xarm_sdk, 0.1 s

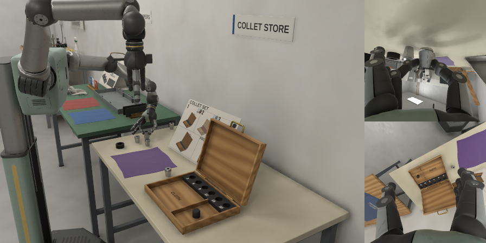R 482 -468 487, 0 0 -100, 0 100 0, 126, tips 0 -75 145, 23 74 147, 0 74 147, -23 74 147. L 524 243 51, -22 -71 -67, 96 -28 -1, 20, tips 0 20 144, 23 -86 141, 0 -18 146, -23 -86 141. Base. Camera 485 -1627 788, 13 93 -34, 99 -14 -1
right.set_servo_cartesian([481.7, -468.0, 486.5, 179.9, -0.1, -180.0])
right.set_gripper_position(850)
right.move_thumb(0.0, -75.3, 145.1)
right.move_index(23.0, 73.6, 146.7)
right.move_middle(0.0, 73.6, 146.7)
right.move_ring(-23.0, 73.6, 146.7)
left.set_servo_cartesian([523.8, 243.0, 51.4, -179.1, 47.7, 74.3])
left.set_gripper_position(136)
left.move_thumb(0.0, 20.2, 144.4)
left.move_index(23.0, -86.2, 141.5)
left.move_middle(0.0, -17.7, 146.0)
left.move_ring(-23.0, -86.2, 141.5)
base.move(0.0, 0.0, 0.0)

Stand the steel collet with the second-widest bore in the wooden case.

right.set_servo_cartesian([481.1, -468.1, 486.7, 179.9, 0.0, -180.0])
left.set_servo_cartesian([518.5, 245.7, 64.4, -178.6, 37.5, 73.8])
left.set_gripper_position(36)
left.move_thumb(0.0, 6.0, 139.4)
left.move_index(23.0, -83.7, 142.8)
left.move_middle(0.0, 3.0, 137.4)
left.move_ring(-23.0, -83.7, 142.8)
